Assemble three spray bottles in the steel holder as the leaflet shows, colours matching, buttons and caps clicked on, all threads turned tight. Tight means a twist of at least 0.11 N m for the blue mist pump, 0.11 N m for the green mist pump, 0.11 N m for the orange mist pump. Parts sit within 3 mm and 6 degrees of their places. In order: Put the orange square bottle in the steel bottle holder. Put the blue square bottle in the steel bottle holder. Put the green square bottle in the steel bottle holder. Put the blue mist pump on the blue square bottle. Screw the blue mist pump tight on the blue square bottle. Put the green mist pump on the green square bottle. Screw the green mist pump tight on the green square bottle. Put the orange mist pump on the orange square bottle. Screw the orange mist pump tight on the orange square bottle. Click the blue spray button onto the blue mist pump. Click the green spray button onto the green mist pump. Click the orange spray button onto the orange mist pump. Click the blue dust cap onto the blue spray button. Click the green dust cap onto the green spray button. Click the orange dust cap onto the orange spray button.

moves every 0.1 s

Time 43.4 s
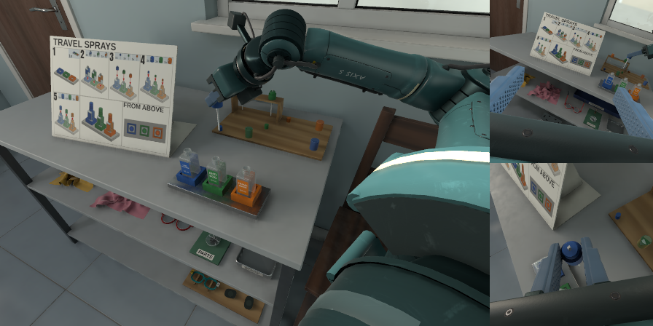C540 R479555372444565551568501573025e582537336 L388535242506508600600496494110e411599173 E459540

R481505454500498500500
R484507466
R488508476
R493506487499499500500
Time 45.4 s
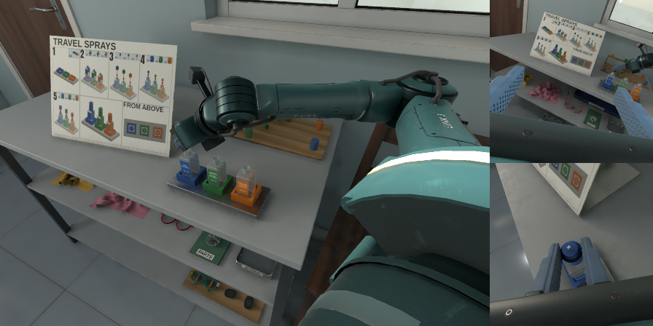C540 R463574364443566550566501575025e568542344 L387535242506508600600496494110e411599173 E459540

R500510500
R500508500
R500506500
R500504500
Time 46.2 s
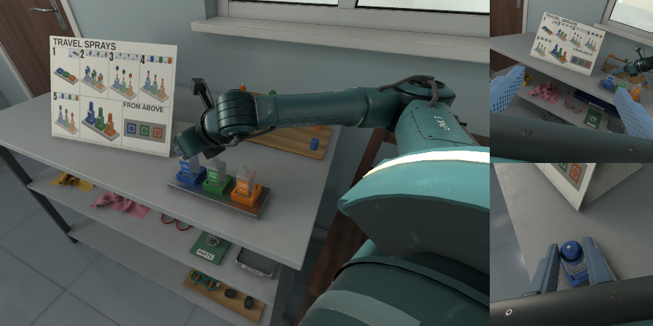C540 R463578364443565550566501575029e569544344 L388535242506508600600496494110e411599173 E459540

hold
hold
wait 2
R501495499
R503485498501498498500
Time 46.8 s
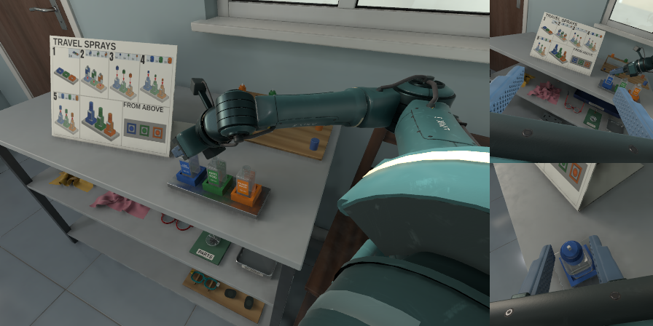C540 R463578364443565550566501575044e569544344 L388535242506508600600496494110e411599173 E459540

R504481497504492491500
R504488497507482480500
R503495498509474473500
R502498498509470471500
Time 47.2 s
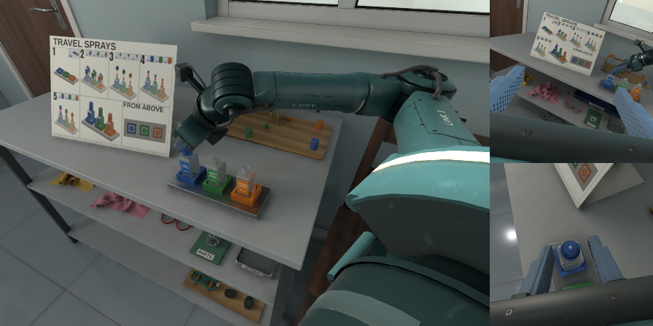C540 R464573363449574544545480587044e566540345 L388535242506508600600496494110e411599173 E459540

R502498498508469473500e484487506 Le500500500
R502498498507468474500
R502497498506466475500
R502497498504465476500
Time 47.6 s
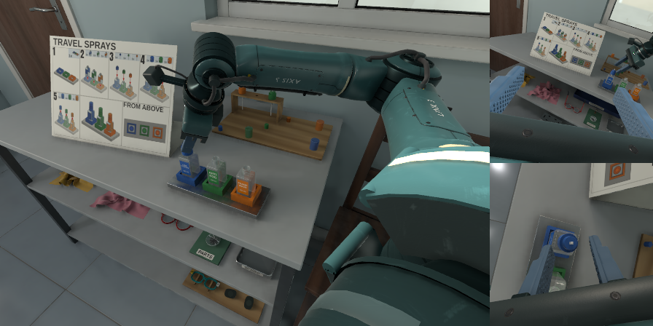C540 R465572362463587532491463592044e559535348 L388535242506508600600496494110e411599173 E459540

R502497499502464477500
R501497499501463479500
R500497499500462480500
R500498500498461482500
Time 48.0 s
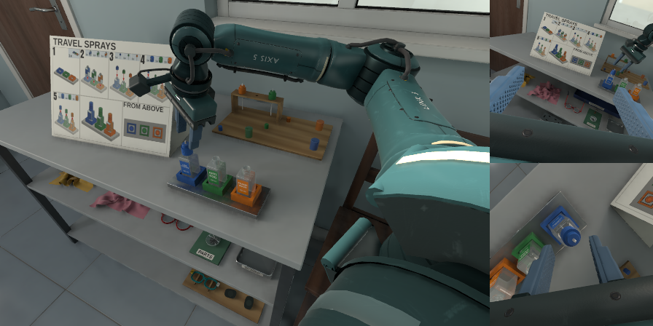C540 R466570361479596518436472571044e551532350 L388535242506508600600496494110e411599173 E459540

R500499500496461483500
R500499501495461485500
R498499502494465487500
R495500505495473491500
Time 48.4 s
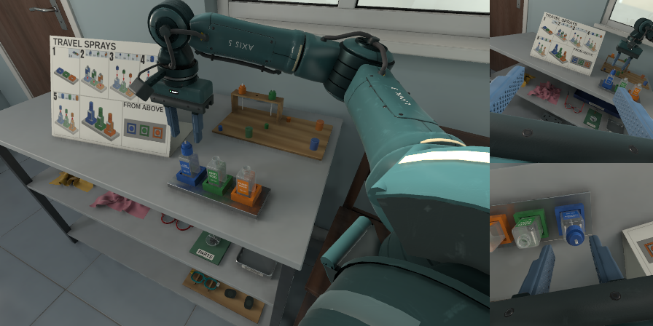C540 R465570362495600504404494528044e541531351 L388535242506508600600496494110e411599173 E459540

R494506505497483495500e486496500
R497515503499492498500e495501500
R499519501
R500519500
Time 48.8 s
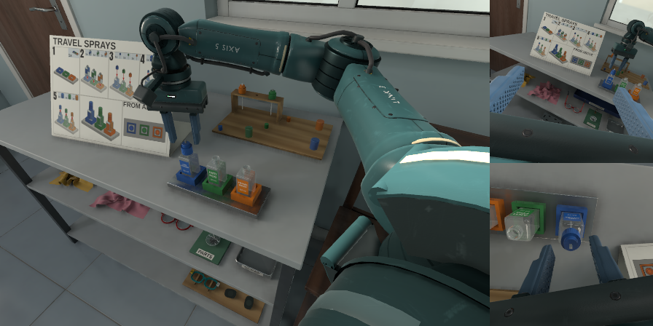C540 R464574363499600500401499512044e537531351 L388534242506508600600496494110e410599173 E459540

R500515500500501500500
R500512500
R500508500
hold
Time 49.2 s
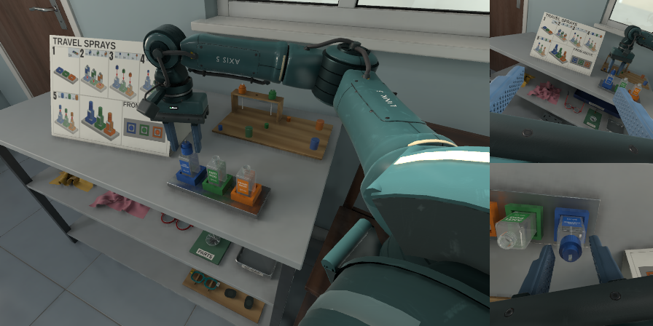C540 R464579363499600500401499513044e538533351 L387534242506508600600496494110e410599173 E459540

hold
R500500500
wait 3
R501500499
hold
R500500500
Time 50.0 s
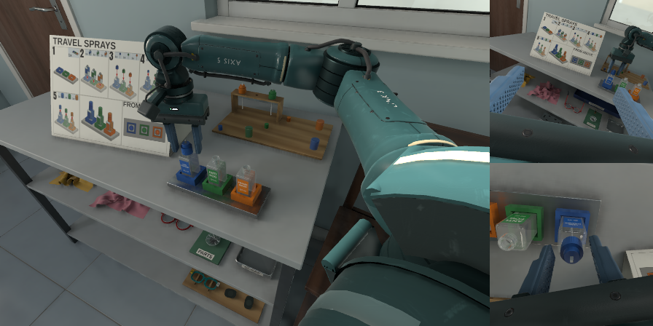C540 R464580363499600500401499513044e538533351 L388534242506508600600496494110e410599173 E459540

hold
hold
R500500500500499500460
R500500500500499500460
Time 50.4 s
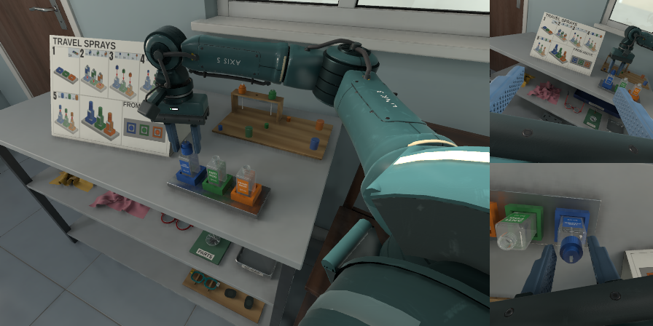C540 R464580363499600500401499512035e538533351 L388534242506508600600496494110e410599173 E459540

R500500500500500500461
hold
hold
hold
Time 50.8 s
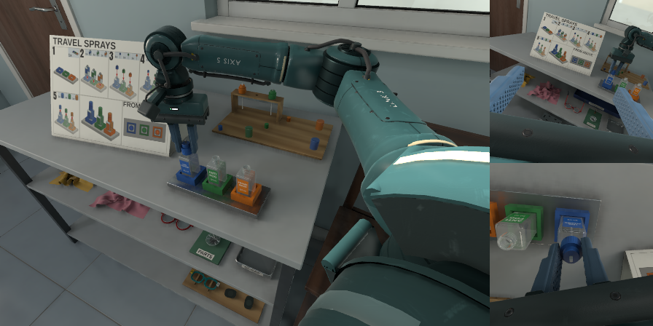C540 R464580363499600500401499512025e538533351 L388534242506508600600496494110e410599173 E459540

R500500500500512500500
R500501500500533500500
R500501500500549500500
R500501500500555500500
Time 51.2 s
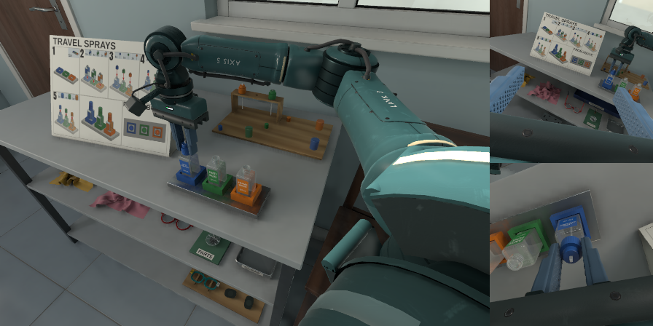C540 R464580363499600500419500559024e538533351 L387534242506508600600496494110e410599173 E459540

R500501500500556500500
R499501500500555501500
R499501500500555501500
R499501500500556501500e501497500
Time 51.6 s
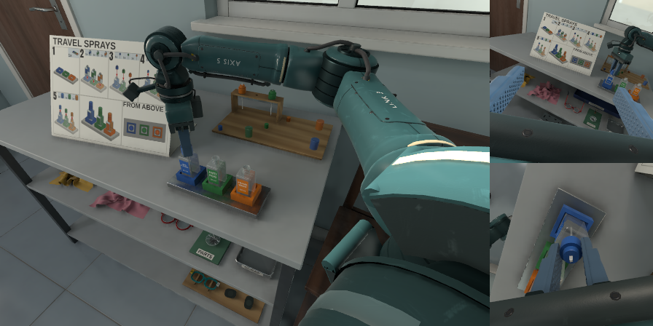C540 R464580363499600500486500599024e538534351 L387534242506508600600496494110e410599173 E459540

R500501500500556500500
R500501500501556500500
R500501501501555500500
R500501501500555500500
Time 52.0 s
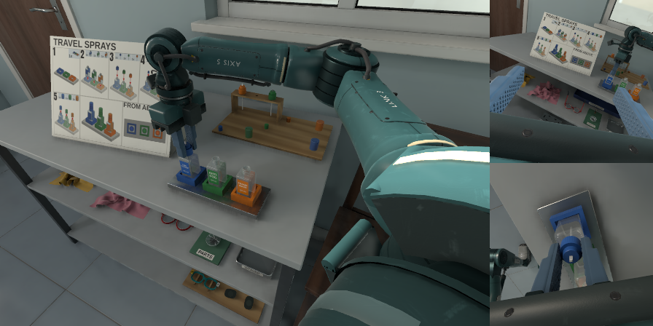C540 R464580363499600500553500585024e538533351 L388535242506508600600496494110e411599173 E459540

R500501501500548501500
R500501501501534500500
R500501501501523500500
R500501501500519500500
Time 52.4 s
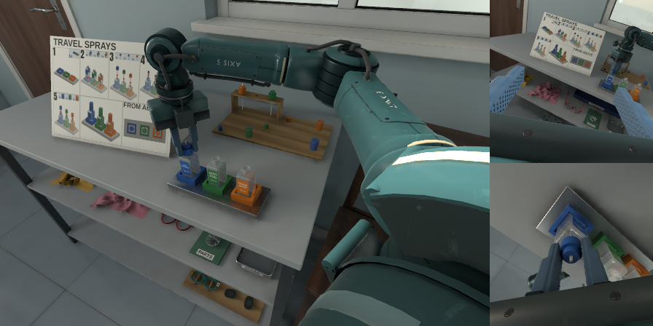C539 R464580363499600500591501543024e538533351 L388535242506508600600496494110e411599173 E459540

R500501501500518500500e500497500
R500501501501518500500
R500501500501518500500
R500501500501519500500
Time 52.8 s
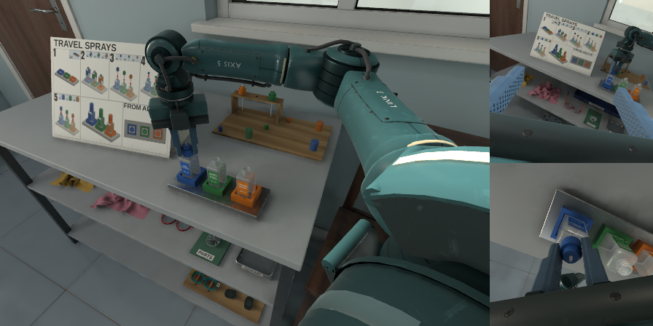C540 R464581363499600500599501517024e538533351 L388536242506508600600496494110e412600173 E459540

R500501501500519500500
R500501501500518500500
R500501501500518500500
R500501500500518500500
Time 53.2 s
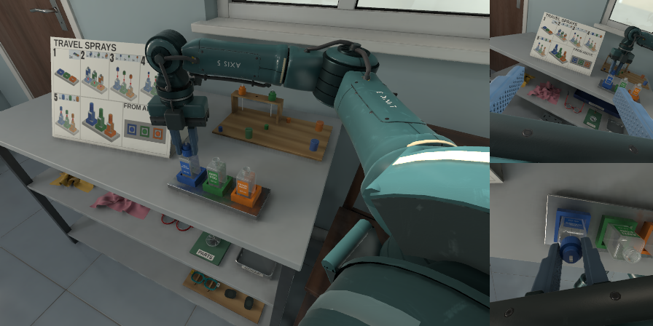C540 R464581363499600500600501490024e538533351 L388536242506508600600496494110e412600173 E459540

R500501500500518500500
R500501500501518500500
R500501501500518500500
R500501501500518500500
